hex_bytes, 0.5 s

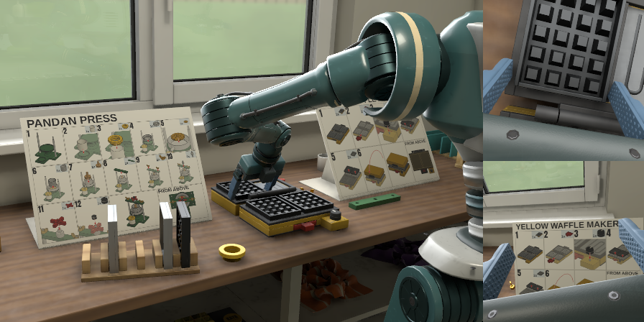R 581 170 1501, -64 7 77, 76 -13 64, 110. L 40 507 1429, -25 88 41, 85 0 52, 102. Base. Camera 563, 1 29 96, 100 -3 0

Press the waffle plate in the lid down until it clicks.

8008008008008008000008BA7F37537FA7DC7FE218800800800
